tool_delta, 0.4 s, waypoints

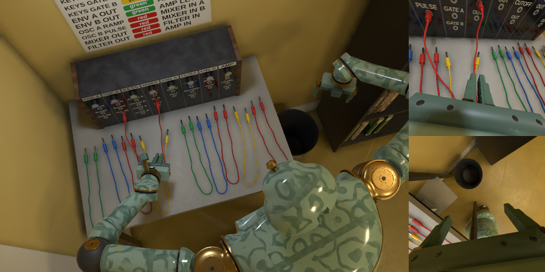R 403 1302 654, 1 100 0, 97 -1 -24, 110. L -243 1337 437, 7 64 76, 100 -1 -8, 5. Base. Camera 2227, -5 93 36, 100 6 0

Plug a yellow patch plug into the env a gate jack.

R500500500 L512509582502500498495 B500500500
